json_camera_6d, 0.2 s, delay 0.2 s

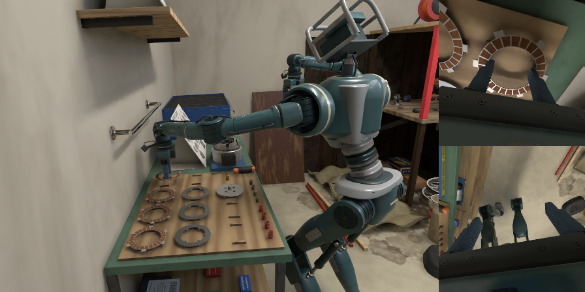R 380 -223 1456, 5 95 30, 79 -22 58, 110. L -229 124 1254, 5 95 30, -5 -29 95, 59. Base. Camera 536, -5 -95 -30
{"right": {"position": [0.380, -0.223, 1.456], "rotation": [-0.615, -0.213, 0.759, 0.788, -0.221, 0.575], "gripper": 0.110}, "left": {"position": [-0.229, 0.124, 1.254], "rotation": [-0.997, 0.067, -0.036, -0.054, -0.294, 0.954], "gripper": 0.059}, "base": [0.000, 0.000, 0.000]}

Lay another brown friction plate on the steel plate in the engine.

{"right": {"position": [0.380, -0.223, 1.456], "rotation": [-0.615, -0.214, 0.759, 0.788, -0.221, 0.575], "gripper": 0.110}, "left": {"position": [-0.155, 0.061, 1.270], "rotation": [-0.997, 0.066, -0.036, -0.054, -0.295, 0.954], "gripper": 0.062}, "base": [0.000, 0.000, 0.000]}
